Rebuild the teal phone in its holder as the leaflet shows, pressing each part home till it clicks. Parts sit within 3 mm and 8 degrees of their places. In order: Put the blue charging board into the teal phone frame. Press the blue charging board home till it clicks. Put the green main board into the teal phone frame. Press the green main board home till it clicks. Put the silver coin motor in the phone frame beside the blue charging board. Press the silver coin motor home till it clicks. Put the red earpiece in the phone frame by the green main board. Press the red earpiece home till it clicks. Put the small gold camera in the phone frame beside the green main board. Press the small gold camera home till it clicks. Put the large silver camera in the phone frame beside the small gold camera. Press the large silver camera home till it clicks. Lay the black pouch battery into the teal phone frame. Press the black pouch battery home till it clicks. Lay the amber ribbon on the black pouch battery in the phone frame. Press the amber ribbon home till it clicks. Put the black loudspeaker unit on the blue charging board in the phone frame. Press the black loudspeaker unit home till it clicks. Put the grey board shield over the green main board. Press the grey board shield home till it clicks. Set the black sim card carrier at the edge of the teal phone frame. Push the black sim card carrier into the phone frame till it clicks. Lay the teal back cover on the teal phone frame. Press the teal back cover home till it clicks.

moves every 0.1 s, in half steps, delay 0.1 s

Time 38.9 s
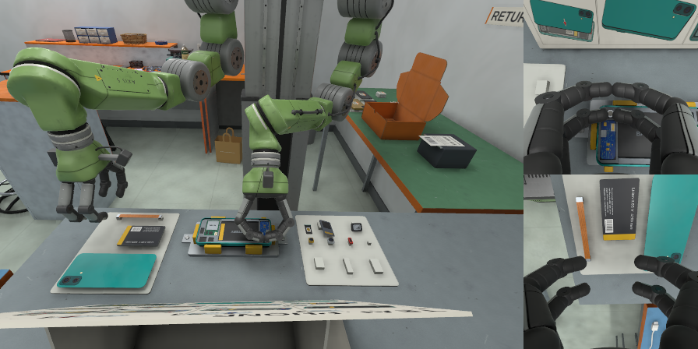C534 R422590349500600500500500400052t518466633i518534633m482534633r482466633e455541417 L506599335500579438400500499000t518508630i518494630m482490631r482510631e555558432

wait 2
L504502502
L504504502
L504504502
Li500501499
Lt500501500i500499499m500503498r500497498
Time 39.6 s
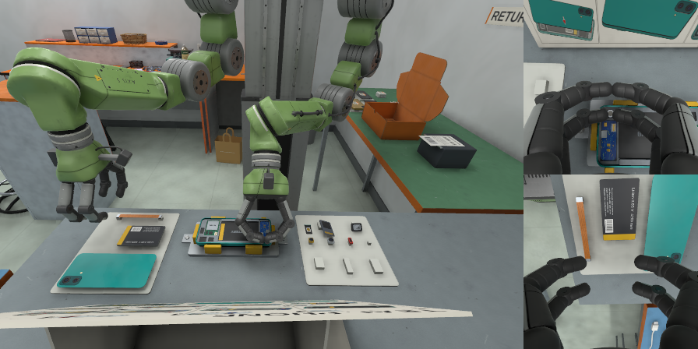C534 R422590349500600500500500400052t518466633i518534633m482534633r482466633e455541417 L506600335500579438400500499000t518508630i518494630m482490631r482510631e556558433

Lt500504500i500495500m500499498r500501498
Lt500506501i500492501m500496499r500504499
Lt500505501i500493501m500495500r500504500
hold
Lm500498500
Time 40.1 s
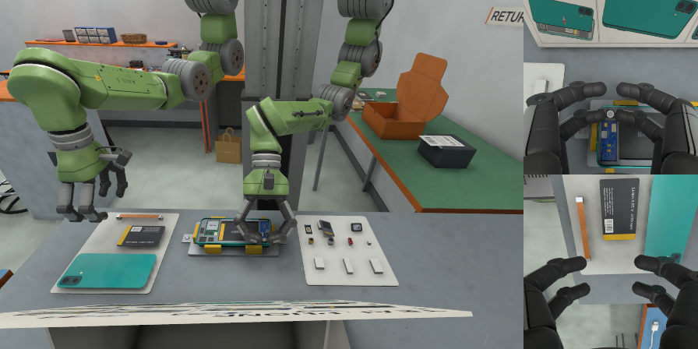C534 R422590349500600500500500400052t518466633i518534633m482534633r482466633e455541417 L506600335500579438400500499011t518514631i518487630m482486631r482513630e556558433

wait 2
L501494503
L501488503t500502500i500498500m500498500r500503500
L501486503t500508500i500492500m500493500r500508500
L504488502t500513501i500487500m500487500r500513500
L504492502t500513500i500487500m500487500r500513500
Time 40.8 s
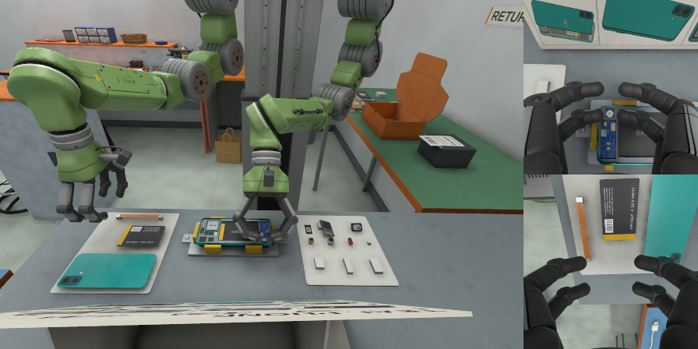C534 R422590349500600500500500400052t518466633i518534633m482534633r482466633e455541417 L506598335500579438400500499022t518519631i518481631m482481630r482519631e556558432

Li500491500e499480497
Le499480497
hold
L501498503
hold
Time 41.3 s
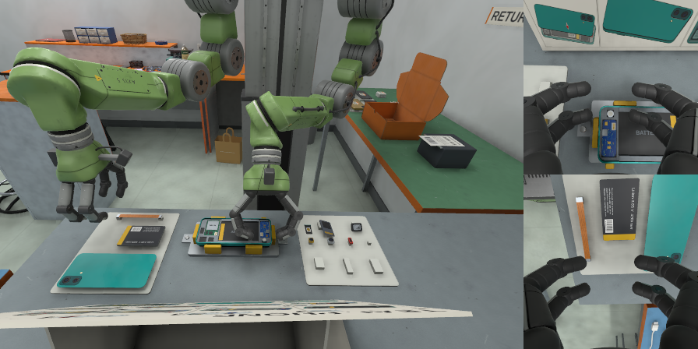C534 R422590349500600500500500400052t518466633i518534633m482534633r482466633e455541417 L506597335500579438400500499044t518530631i518470631m482470631r482530631e556556433

L508500501500500496500
L514500502500500489500
L523498502501500483500
L530498500500500480500
L528500501499500482500
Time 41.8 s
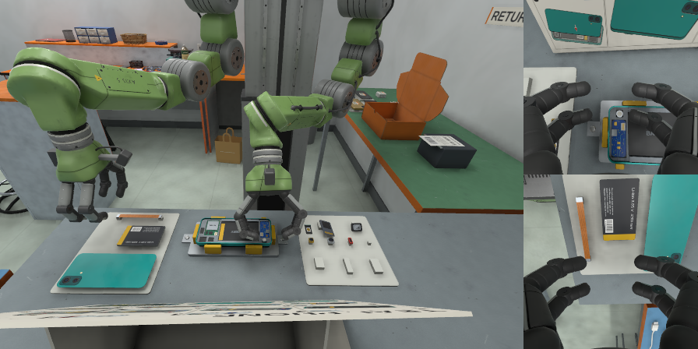C534 R422590349500600500500500400052t518466633i518534633m482534633r482466633e455541417 L510597335508579439400509499044t518530631i518470631m482470631r482530631e555555432

L519500502499498487500
L510502502
L504508502499500497500
L498516499500504500500
L496520498500508500500
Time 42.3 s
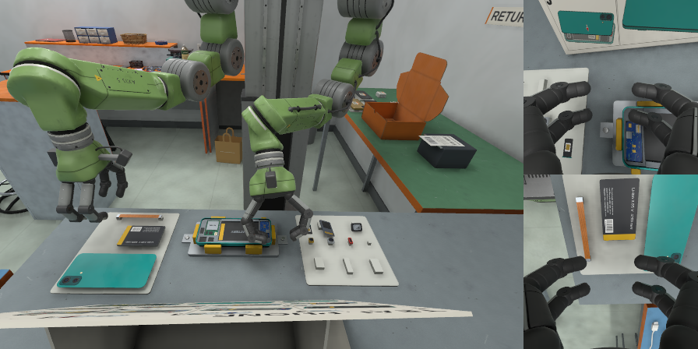C534 R422590349500600500500500400052t518466633i518534633m482534633r482466633e455541417 L513599335514578438402518499044t518530631i518470631m482470631r482530631e555555432

L498526499500510500500
L502536501500510500500r500503502
L504544500501512498500r500505504
L508550501502512496500r500508507
L512552503r500511510
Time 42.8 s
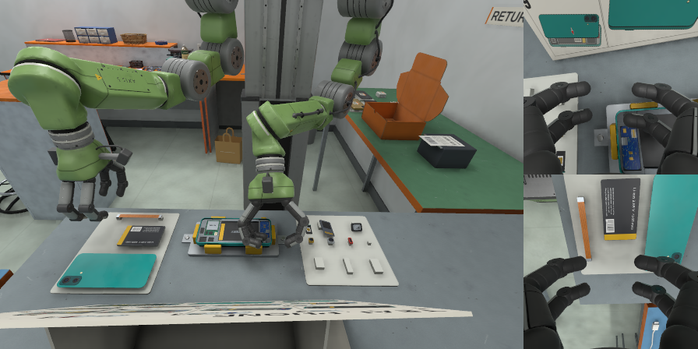C534 R422590349500600500500500400052t518466633i518534633m482534633r482466633e455541417 L511601333506577436402515509044t518530631i518470631m482470631r482522623e556556432

L515552506502504495500r500514512
L515552506503502493500r500517513
Lr500519514
Lr500522515
Lr500523516
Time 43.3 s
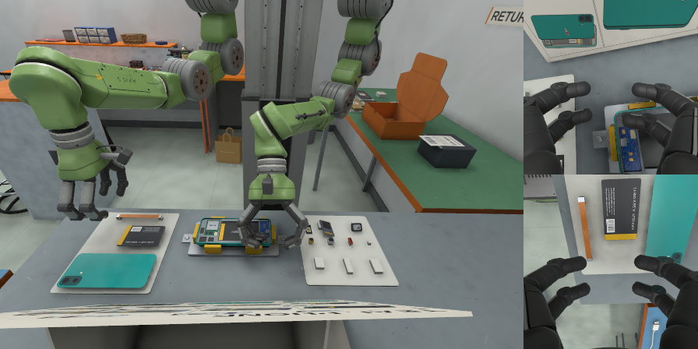C534 R422590350500600500500500400052t518466633i518534633m482534633r482466633e455541417 L510601333503578437402514512044t518530631i518470631m482470631r482521622e556557432

L516546507500498491500r500523515
L517520510500486491500r500524514
L519492513500476491500
L511482509499482493500r500521509
L509478504498490495500t500495500i500503500m500503500r500503503
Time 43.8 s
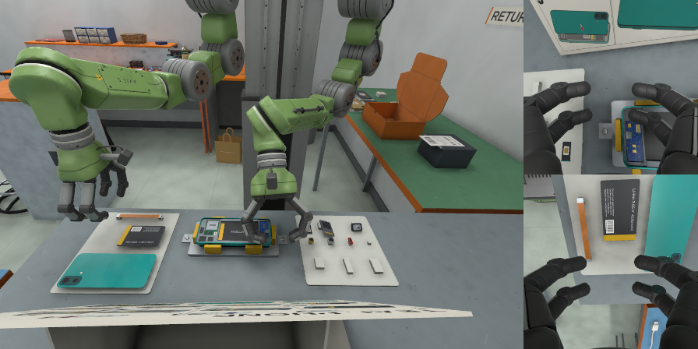C534 R422590349500600500500500400052t518466633i518534633m482534633r482466633e455542417 L513598335511579439401515502044t518530631i518470631m482470631r482533634e556556432

L524484506496496498500t500490500i500509500m500508500r500490497
L544492509497500503500t500488500i500512500m500512500r500485495
L568498510499500506500t500490500i500512500m500512500r500489496
L583498510500498511500i500505500m500505500r500493498
L589500511499498513500t500502500i500504500m500504500r500493499
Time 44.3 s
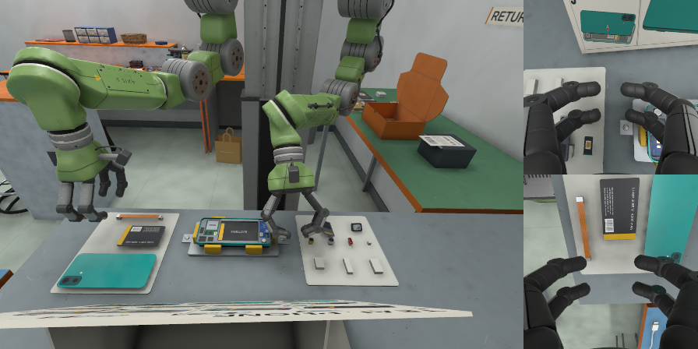C534 R422590349500600500500500400052t518466633i518534633m482534633r482466633e455541417 L524596336511578439401513499018t518517631i518482631m482482631r482525632e560556436

L589502511500500511500t500502500r500494499
L589502511500500511500t500500499r500494500
Re500502500 L585504511500498511500t500501499r500499499e519494546
L572510510499498508500t500498499i500504498m500504498r500496498
L556514507t500498500i500500499m500501500r500497500
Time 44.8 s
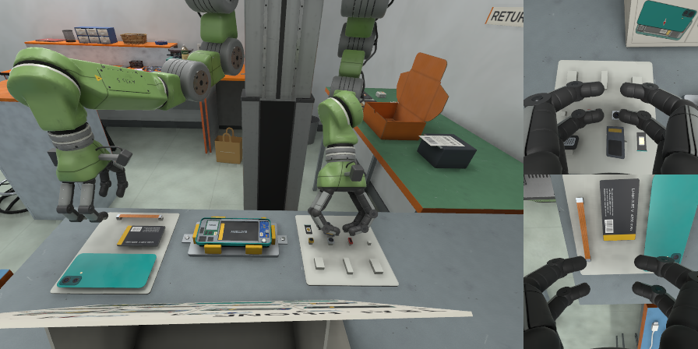C534 R422590349500600500500500400052t518466633i518534633m482534633r482466633e455541417 L548597339502579439400501498017t518518630i518485631m482485631r482518630e569556450

L537514505t500499500i500502499m500502499r500498500
L521510503500500500500t500498499i500503499m500503499r500496499
L510504502t500499501i500499501m500499501r500500501
Lt500499501m500498501r500500501
hold
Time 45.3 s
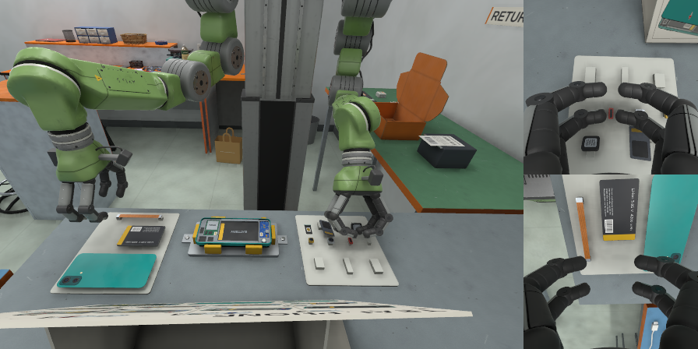C534 R422590349500600500500500400052t518466633i518534633m482534633r482466633e455542417 L555599340501579439400500499012t518515630i518487630m482487630r482514630e570556454

hold
L499508502
L499518502
L501520503
L501518503
L501512503
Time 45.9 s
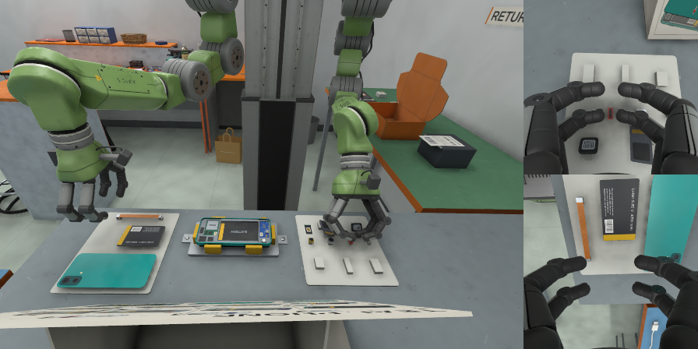C534 R422590349500600500500500400052t518466633i518534633m482534633r482466633e455542417 L554602340501579439400500498013t518515631i518486631m482485630r482515631e570557454

L501506503
hold
hold
Lt500497500i500503500m500503500r500497500
Lt500495500i500505500m500505500r500495500
Lt500495500i500505500m500505500r500495500
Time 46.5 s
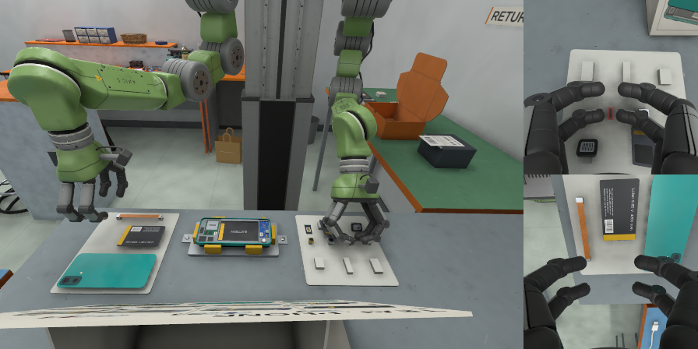C534 R422590349500600500500500400052t518466633i518534633m482534633r482466633e455542417 L554604340501579439400500498010t518513631i518487631m482487631r482513631e570558454

Lt500496500i500505500m500505500r500495500
Lt500496500i500505500m500505500r500495500
Lt500496500i500505500m500505500r500495500
Lt500496500i500504500m500500499r500499499
L502496501t500500498i500502498m500503497r500496497
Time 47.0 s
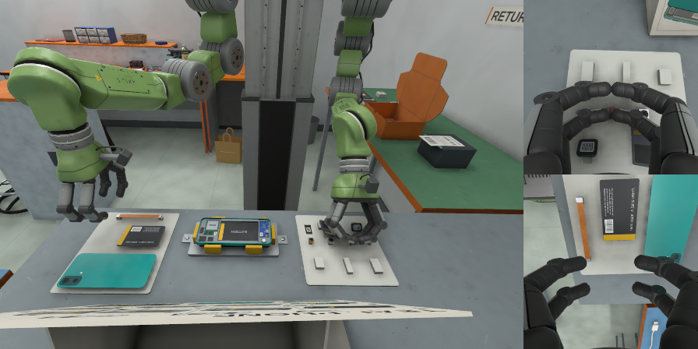C534 R422590349500600500500500400052t518466633i518534633m482534633r482466633e455542417 L554604340501579439400500498000t518507631i518493631m482491632r482509632e570558454

L502490501t500500498i500503497m500504497
L499484502r500496497
L499482502
L501482503
L501484503
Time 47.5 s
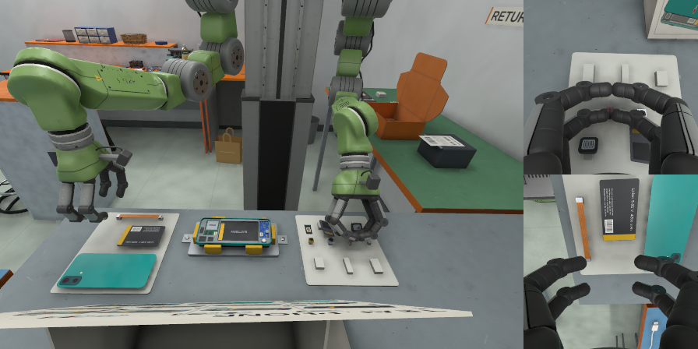C534 R422590349500600500500500400052t518466633i518534633m482534633r482466633e455542417 L554601340501579439400500498000t518508630i518494630m482491631r482509631e570557454

L502490501
hold
hold
hold
L486488502499502502500
L468480503
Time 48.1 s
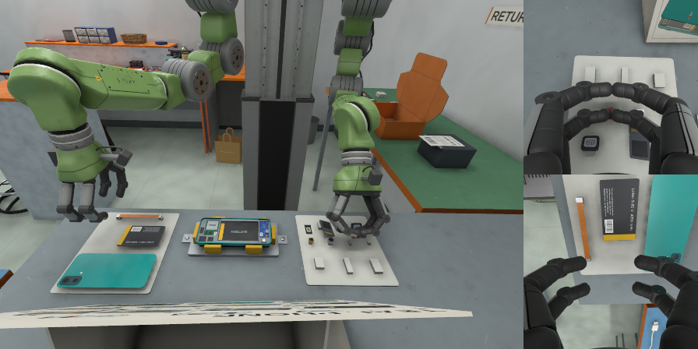C534 R422590349500600500500500400052t518466633i518534633m482534633r482466633e455542417 L555599340501579439400500498000t518508630i518494630m482491631r482509631e570556454

L448484503501500503500
L431492502500500504500
L415496504
L406498504500500504500
L404500505
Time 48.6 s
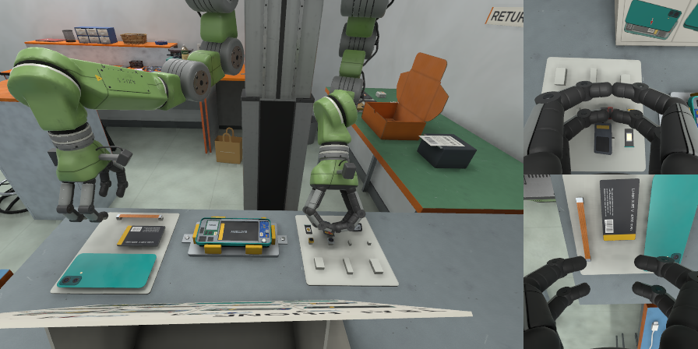C534 R422590349500600500500500400052t518466633i518534633m482534633r482466633e455542417 L538596340499579438400498499000t518508630i518494630m482491631r482509631e569556449

L404500504500502504500
L404498504
L404498505500502504500
L402498505
L404498504500500504500
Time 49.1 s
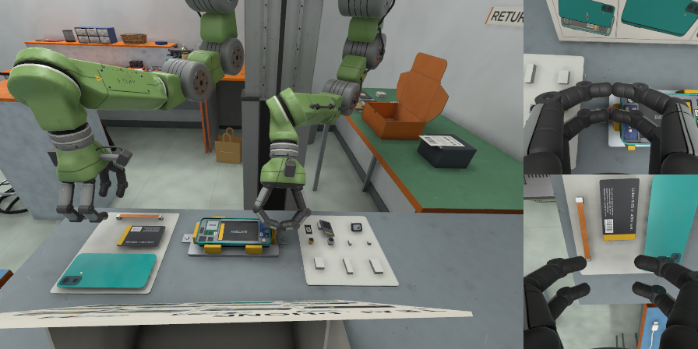C534 R422590349500600500500500400052t518466633i518534633m482534633r482466633e455542417 L511596341496579438400495500000t518508630i518494630m482491631r482509631e562557439

L404498504499500506500
L406498504499502506500
L411500504
L419500506500502504500
L435504504
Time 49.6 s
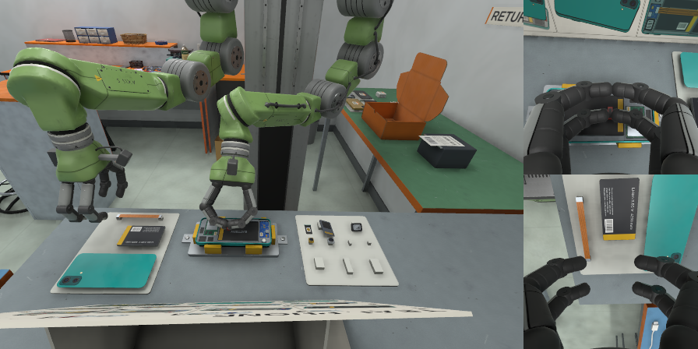C534 R422590349500600500500500400052t518466633i518534633m482534633r482466633e455542417 L485597341494578438400492500000t518508630i518494630m482491631r482509631e547555430

L453508503
L472506503
L486504502
hold
L501500503499500502500
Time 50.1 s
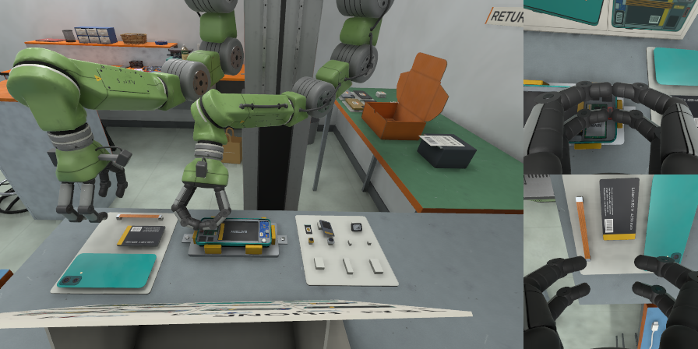C534 R422590349500600500500500400052t518466633i518534633m482534633r482466633e455542417 L472598342493578438400491500000t518508630i518494630m482491631r482509631e539553426

hold
hold
L501500503499502502500
L501502503
hold
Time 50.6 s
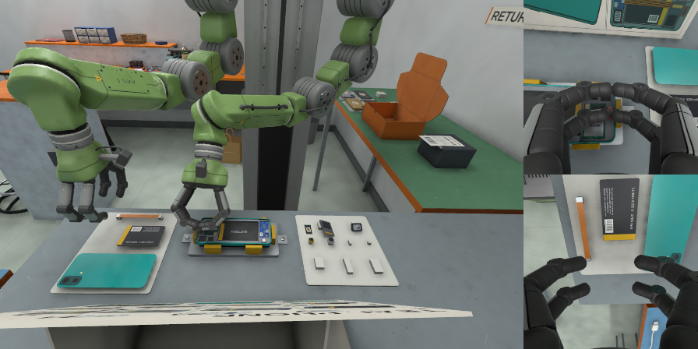C534 R422590349500600500500500400052t518466633i518534633m482534633r482466633e455542417 L472599342491578438401490501000t518508630i518494630m482491631r482509631e540553426

L502502501
Lt500501500i500499500m500502499r500498499
Lt500504500i500495500m500498499r500503499
Lt500506501i500492501m500495500r500506500
Li500493501m500494500r500506500
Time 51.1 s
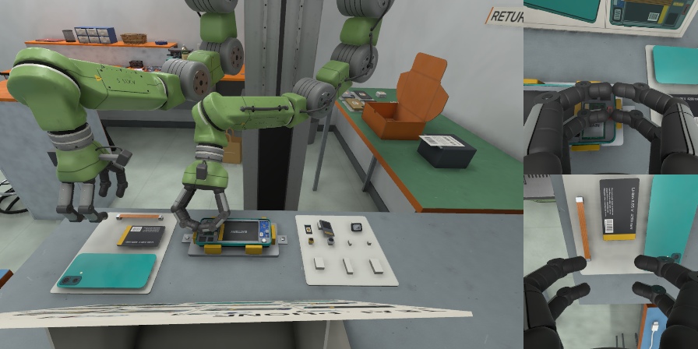C534 R422590349500600500500500400052t518466633i518534633m482534633r482466633e455542417 L472599342491578438401489501000t518509630i518493630m482491631r482509631e540554426

Lt500503500m500496500
Li500498500
hold
hold
L503492503
L503486503t500503500i500497500m500498500r500502500
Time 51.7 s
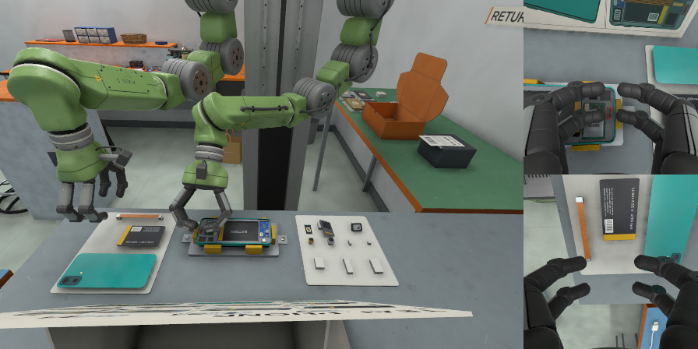C534 R422590349500600500500500400052t518466633i518534633m482534633r482466633e455542417 L472599342491578438401489501012t518514630i518486631m482485630r482515631e540553427

L501486503t500508500i500492500m500492500r500508500
L502490501t500513501i500487500m500487500r500513500
L502492501t500512501i500487500m500487500r500513500
hold
hold
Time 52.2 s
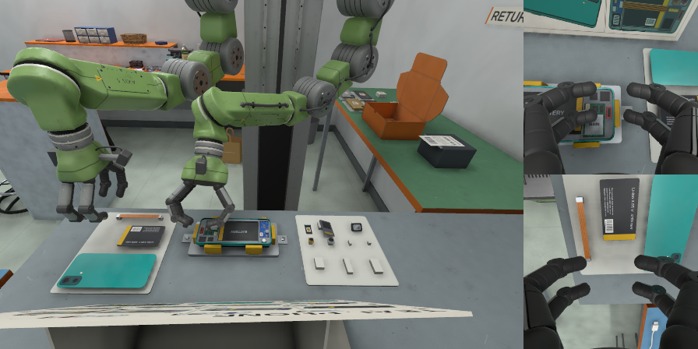C534 R422590349500600500500500400052t518466633i518534633m482534633r482466633e455542417 L472597342491578438401489501036t518527631i518474631m482474630r482526631e540553426

hold
L497500503502500501500t500500499
L488500501501500503500t500500499
L478500501499498506500
L472498499500498511500
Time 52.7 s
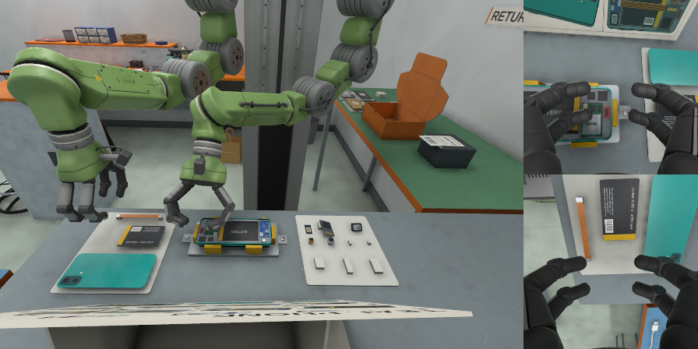C534 R422590349500600500500500400052t518466633i518534633m482534633r482466633e455542417 L471597342491578439401489501044t518530630i518470631m482470630r482530631e539553426

L476498500500498509500
L485500500
L495504502499500502500
L499508502499500502500
L504514500499494502500
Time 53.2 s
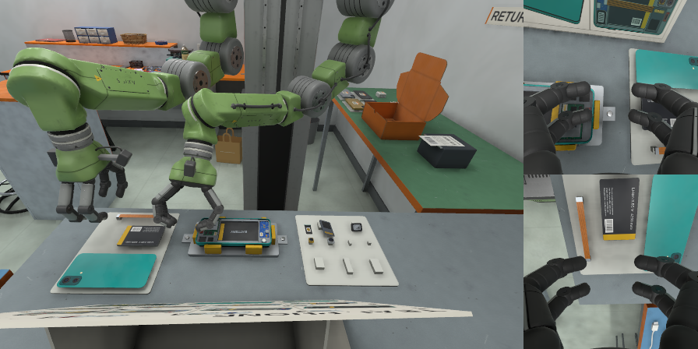C534 R422590349500600500500500400052t518466633i518534633m482534633r482466633e455542417 L465597341487578438401483499044t518530630i518470631m482470630r482530631e536552425

L507516499499490502500
L509522500500490500500
L512530499500490500500
L512538499502488501500m500497504
L511546500502490501500
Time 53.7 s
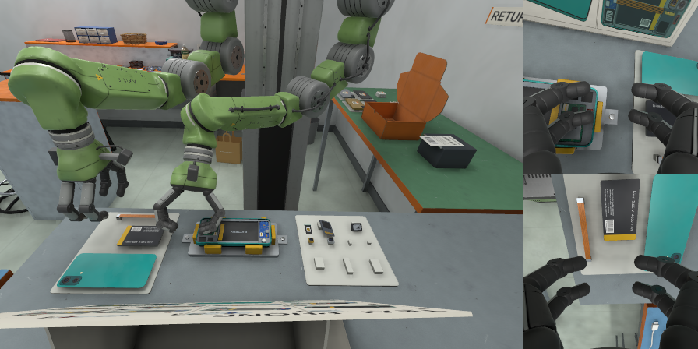C534 R422589349500600500500500400052t518466633i518534633m482534633r482466633e455542417 L467600340492577437402483491044t518530630i518470631m482474625r482530631e534552423

L510548502502492501500m500494508
L509548504m500492510
Lm500490512
Lm500487513
Lm500485514
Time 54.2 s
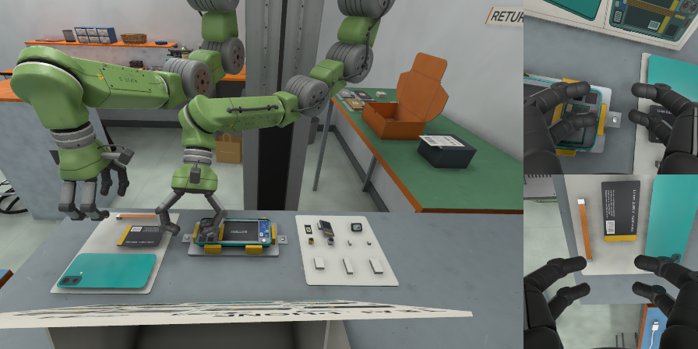C534 R423589349500600500500500400052t518466633i518534633m482534633r482466633e455542417 L468600340495578437402483487044t518530630i518470631m482476623r482530631e533552423

Lm500484515
L505544504m500484514
L499520508499510502500m500484513
L491496509499522502500m500484512
L493486506497518503500m500485508
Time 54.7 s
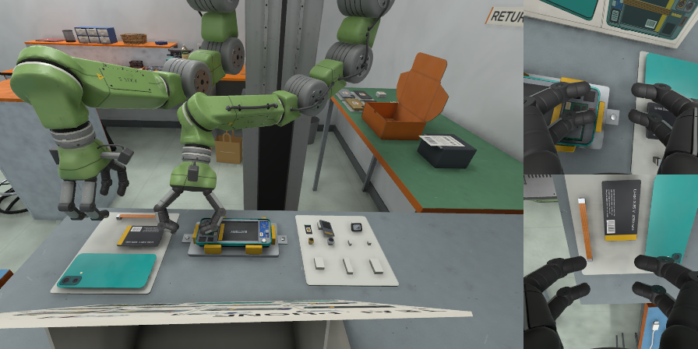C534 R422589349500600500500500400052t518466633i518534633m482534633r482466633e455542417 L466599341493578438402484490044t518530630i518470631m482474630r482530631e533551423

L504480502495508502500t500496500i500503500m500500502r500497500
L527484503t500491500i500509500m500507496r500491500
L551490503498502499500t500488500i500512500m500511494r500488500
L574498502500500496500i500510500m500507496r500490500
L588500499499500493500i500505500m500507498
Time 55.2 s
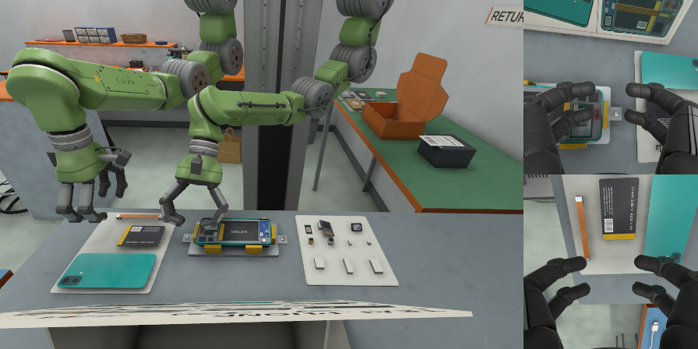C534 R422590349500600500500500400052t518466633i518534633m482534633r482466633e455542417 L470596341488578439401484499028t518521630i518477631m482473633r482523631e540553426

L596500496499500493500t500502500i500503500m500506499
L597500497499500493500t500502501m500506500
L597500499500498491500t500499500m500505500r500499500
L598500500500498491500t500500499i500503498m500503498r500496498
L599500498500500491500t500499500i500500499m500502500r500499500
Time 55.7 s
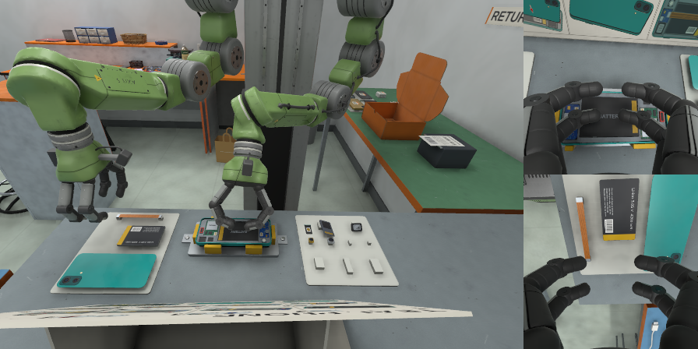C534 R422590349500600500500500400052t518466633i518534633m482534633r482466633e455542417 L496596340493578438400490499019t518519631i518483631m482481631r482517631e554557433

L597502497499500493500t500499499i500502499m500503499r500498499
L597502497500498491500t500497499i500503499m500504499r500497499
L595502498500498491500t500499500i500499501m500500501r500501500
L581508501501500494500m500499501r500502501
L561512501500500496500
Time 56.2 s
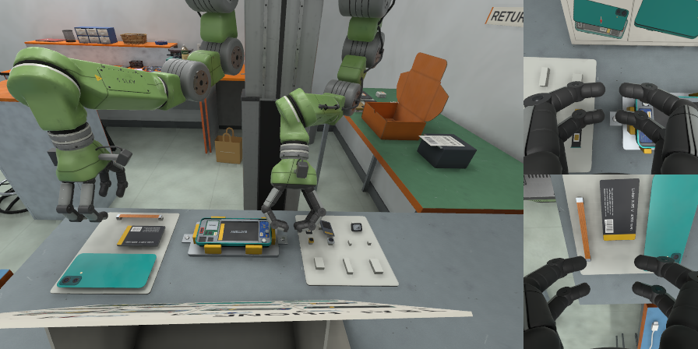C534 R422590349500600500500500400052t518466633i518534633m482534633r482466633e455542417 L522596340498579438400498499014t518516630i518486629m482485630r482514630e565558442

L539512500m500499500
L524510500
L511506500
L504502502
hold
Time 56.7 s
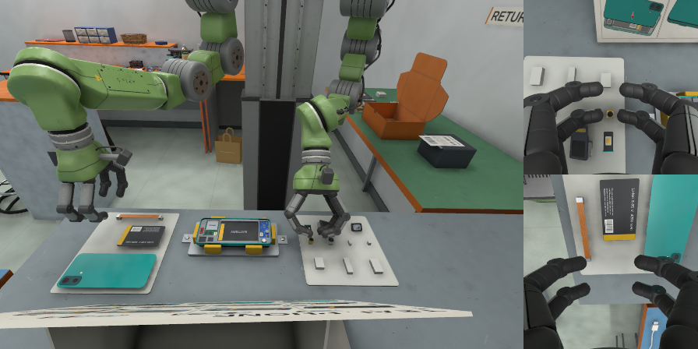C534 R422590349500600500500500400052t518466633i518534633m482534633r482466633e455542417 L532599339500579438400499500017t518517630i518484630m482484631r482516631e568558446

hold
L501508503
L500516504500498500500
L500518504
L501516503
L501512503
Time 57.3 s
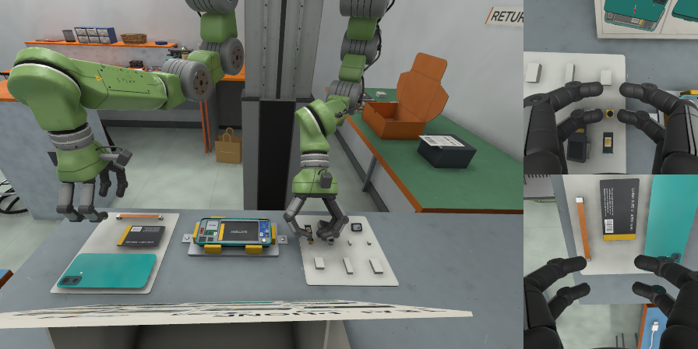C534 R422590349500600500500500400052t518466633i518534633m482534633r482466633e455542417 L532603340501579438400500498017t518517630i518484630m482484631r482516631e568559446

L501506503
L501502503
hold
Lt500497500i500503500m500503500r500497500
Lt500495500i500505500m500505500r500495500
Lt500495500i500505500m500505500r500495500
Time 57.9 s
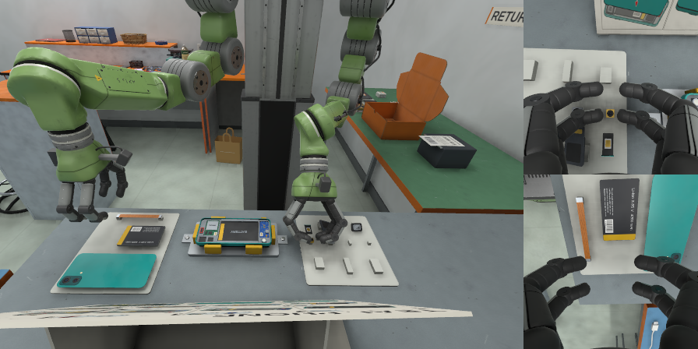C534 R422590349500600500500500400052t518466633i518534633m482534633r482466633e455542417 L532604340501579438400500499016t518516630i518484631m482484631r482516631e568559447

Lt500496500i500505500m500505500r500495500
Lt500497500i500505500m500505500r500495500
Lt500497500i500505500m500505500r500495500
Lt500497500i500505500m500500499r500500499
Lt500496500i500504500m500500499
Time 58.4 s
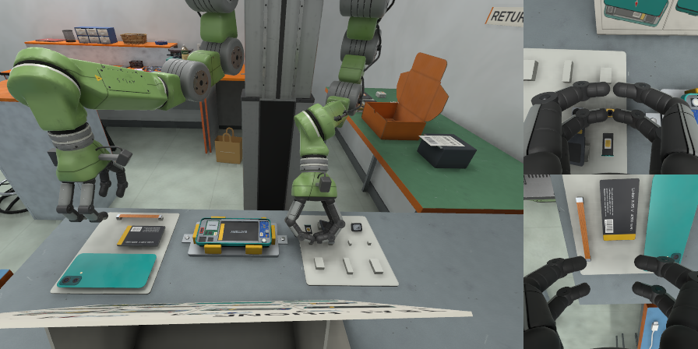C534 R422590349500600500500500400052t518466633i518534633m482534633r482466633e455542417 L532604340501579438400500499001t518509630i518492631m482489632r482510632e568559447

Lt500496500
L502494501t500500499i500502498m500504498r500496498
L502488501t500500498i500503497m500505498r500495498
L501484503
L501482503t500499499
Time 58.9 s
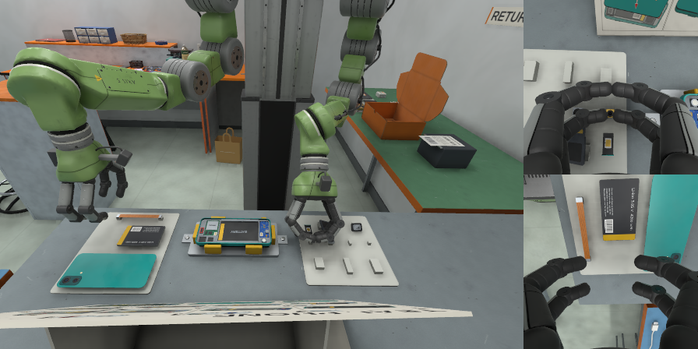C534 R422590349500600500500500400052t518466633i518534633m482534633r482466633e455542417 L532603340501579439400500499000t518508630i518494630m482489631r482511631e568559446

L501482503
L502484501
L502490501
hold
hold
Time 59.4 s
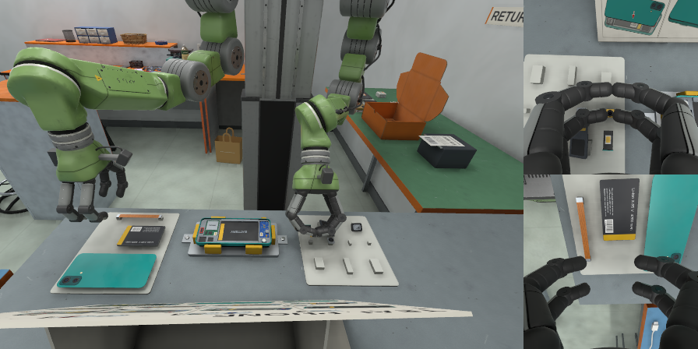C534 R422590349500600500500500400052t518466633i518534633m482534633r482466633e455542417 L532599340501579438400500499000t518508630i518495630m482489631r482510631e568558446

L488490501
L471482500
L451484498
L436492496
L424496495
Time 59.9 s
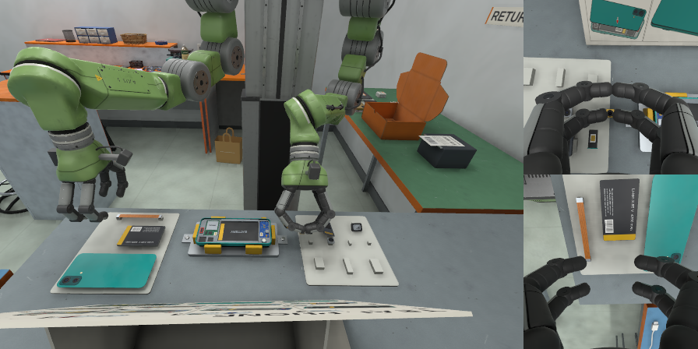C534 R422590349500600500500500400052t518466633i518534633m482534633r482466633e455542417 L524596339501579438400500499000t518508630i518495630m482489631r482510631e566558443

L417498496500500500500
L412498496
L412498496
L412498496
L414498497
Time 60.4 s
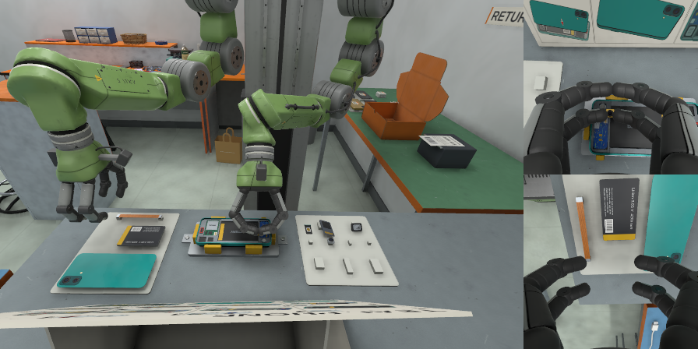C534 R422590349500600500500500400052t518466633i518534633m482534633r482466633e455542417 L501596337502579438400500498000t518508630i518495630m482489631r482510631e554556432

L418500497
L426502498
L442504498
L459508499
L474508499499500502500
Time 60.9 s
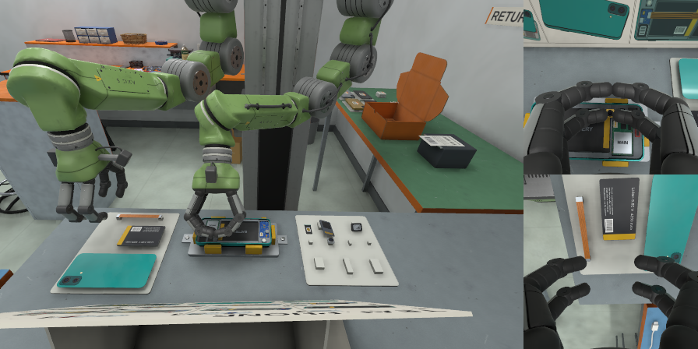C534 R422590349500600500500500400052t518466633i518534633m482534633r482466633e455542417 L481597336502579438400500498000t518508630i518495630m482489631r482510631e540552424

L487504501
hold
hold
hold
Le497488497
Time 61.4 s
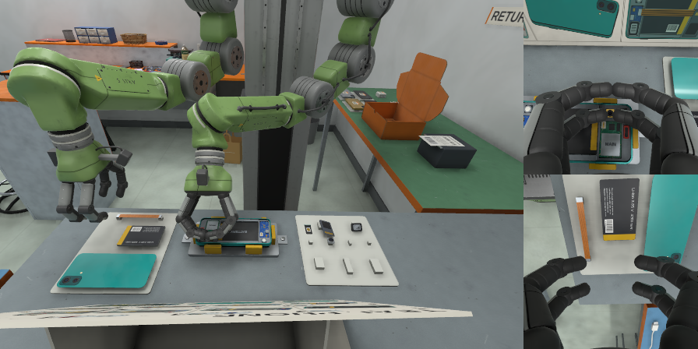C534 R422590349500600500500500400052t518466633i518534633m482534633r482466633e455542417 L478599336501579438400500498000t518508630i518495630m482489631r482510631e537552423

L502502501
L504504502500498500500
hold
L501500503500500500500i500502499
L501500503t500501500i500499500m500503498r500497499
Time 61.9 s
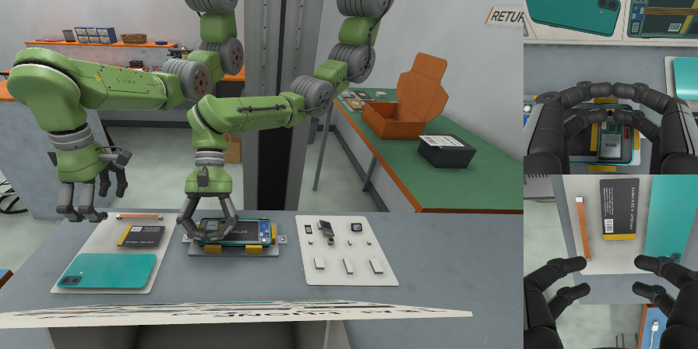C534 R422590349500600500500500400052t518466633i518534633m482534633r482466633e455542417 L478599336502579438400500497000t518508630i518495630m482489631r482510631e537551423

Lt500505500i500494500m500499498r500501499
Lt500507501i500491501m500496500r500504500
Lm500496500r500505500
Lr500504500
Li500498500
